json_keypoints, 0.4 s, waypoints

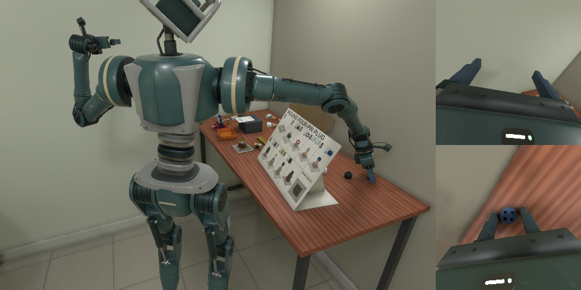R 317 -749 16, -5 -40 -92, -99 12 0, 49. L 328 457 560, 98 19 -7, 19 -98 2, 110. Base. Camera -773 -374 674, 86 25 -46, 26 -96 -3
{"right": {"points": [323.0, -702.1, 125.9, 351.5, -753.7, 15.8, 282.9, -745.3, 15.8]}, "left": {"points": [210.2, 434.9, 568.2, 340.1, 393.5, 561.4, 315.6, 521.1, 558.3]}, "base": [0.0, 0.0, 0.000]}

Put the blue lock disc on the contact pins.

{"right": {"points": [322.9, -702.2, 125.7, 339.5, -752.4, 15.6, 294.7, -746.9, 15.6]}, "left": {"points": [210.2, 434.9, 568.1, 340.1, 393.4, 561.3, 315.6, 521.1, 558.2]}, "base": [0.1, 0.1, 0.000]}
